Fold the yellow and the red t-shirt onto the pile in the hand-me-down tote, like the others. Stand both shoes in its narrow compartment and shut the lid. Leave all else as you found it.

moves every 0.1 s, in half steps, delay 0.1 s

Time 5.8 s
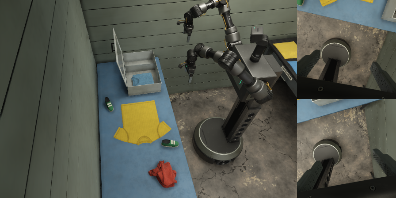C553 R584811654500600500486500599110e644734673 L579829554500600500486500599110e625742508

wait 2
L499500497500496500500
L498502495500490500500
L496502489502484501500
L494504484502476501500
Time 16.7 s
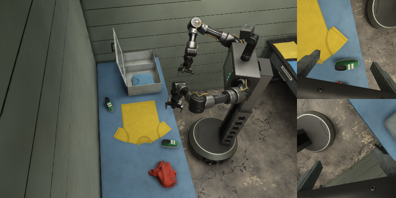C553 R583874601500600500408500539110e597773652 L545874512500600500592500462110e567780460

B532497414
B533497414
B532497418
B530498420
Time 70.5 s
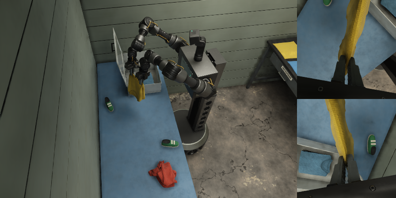C553 R465845579493599488421487440007e498769644 L485845553486599496579514560007e536764510

L500498509 B500500439
R501498507500502500500 B500500430
L501500503 B500500424
R502498501 B500500421
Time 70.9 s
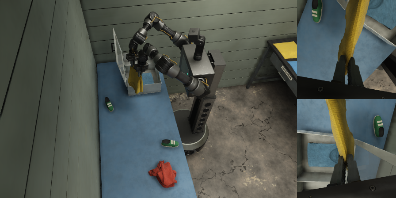C553 R468845607491599489411487456007e512769664 L482845578485599498589514544007e524764525

B500500421
B500500424
B500500431
B500500441
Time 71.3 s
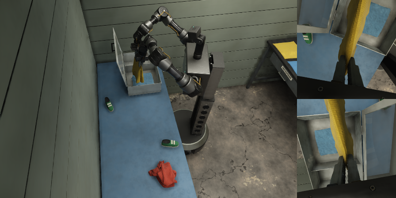C553 R476845637489599491404487476007e532769683 L484845605485599501596514524007e514764545

B500500451
B500500464
R500500496 L500500496 B500500480
R498500495
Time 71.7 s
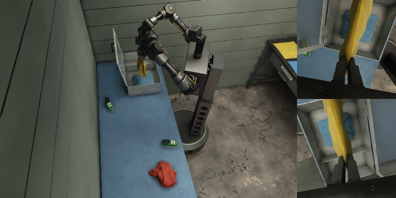C553 R484845651488599493402487487007e544769691 L488845619485599503598514513007e511764556

L498500495
hold
hold
hold
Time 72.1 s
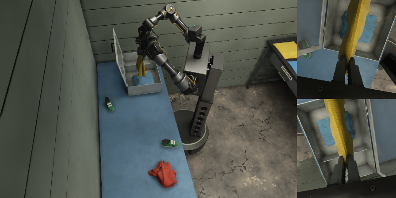C553 R483845650488599493402487487007e544769690 L487845618485599503598514513007e510764555

hold
hold
hold
hold
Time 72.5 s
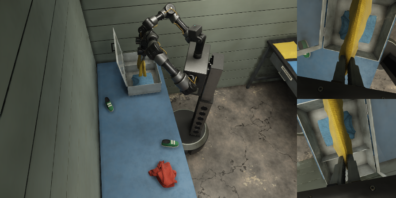C553 R483845651488599493402487487007e544769690 L487845618485599503598514513007e510764555

hold
hold
hold
hold
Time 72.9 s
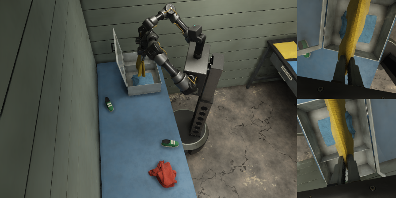C553 R483845651488599493402487487007e544769690 L487845618485599503598514513007e510764555

hold
hold
hold
R494502499 L494502499
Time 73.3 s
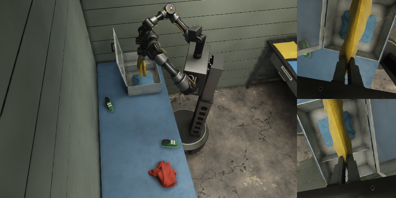C553 R483845651488599493402487487007e544769690 L487845618485599503598514513007e510764555

R483506499499500502500 L485506500499500502500
R468514498 L470514499
R457520498500498504500 L459520499500500504500
R449524496499498506500 L451524497500498504500
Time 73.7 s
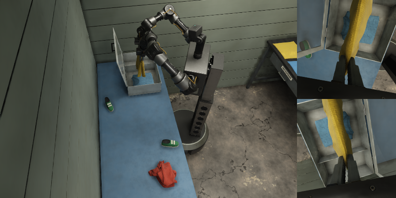C553 R478847650487599493402486486007e540771688 L482847618484599503598516513007e509766556

R444528496499498506500 L449528496499498506500
R448530498499500506500 L451530497
R451530497499500506500 L455532497497498505500
R456530495499500506500 L458532496499498506500
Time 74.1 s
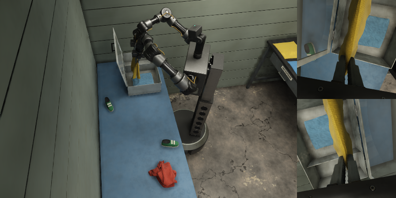C553 R467853650483598492403482485007e535777684 L472853618481598502597519515007e506771558

R460534495499498506500 L462532496
R465536495 L465536495500500504500
R465538495500500504500 L466538493
R468540494 L469540495498500504500
